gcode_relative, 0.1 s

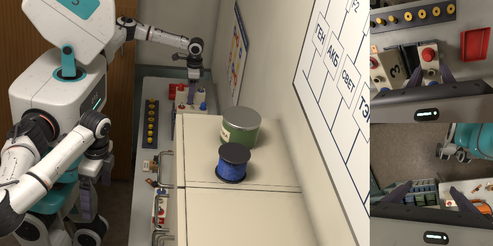R 261 -269 288, 0 0 -100, 0 100 0, 128. L 355 600 110, 0 0 -100, -25 97 0, 46. Base. Camera 626 -1148 1253, -13 80 -59, 97 22 9

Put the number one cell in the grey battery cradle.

T2 G91 G1 X0.2 Y0.4 Z-1.9 A0.0 B0.0 C0.0 S36.0
